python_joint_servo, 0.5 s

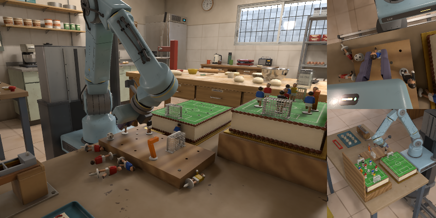R joints 28 26 21 114 -45 102 -32, 369 -92 62, -67 -1 -75, -1 100 0, 21. Torso joints 435. Base. Camera 863 -503 286, -62 74 -27, 76 65 1
arm.servo_j([0.491, 0.446, 0.368, 1.985, -0.784, 1.786, -0.550])
arm.gripper.move(0.021)
torso.move(0.435)
base.move(0.000, 0.000, 0.000)

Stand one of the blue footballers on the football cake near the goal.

arm.servo_j([0.490, 0.376, 0.368, 1.932, -0.815, 1.926, -0.630])
arm.gripper.move(0.013)
